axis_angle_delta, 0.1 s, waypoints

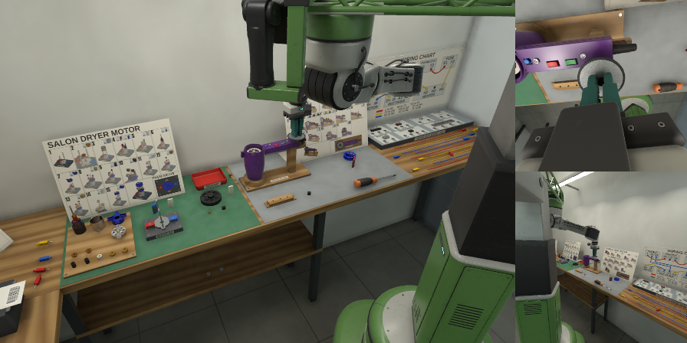R 480 -375 208, 0 0 -100, -72 -70 0, 10. Base. Camera 268 768 793, 26 -79 -55, -96 -29 -3

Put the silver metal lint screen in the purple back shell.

position: 4.8 2.7 0.5; rotation: -0.28 -0.13 0.95 0.5; gripper: 0.0
base: 0.0 0.0 0.0
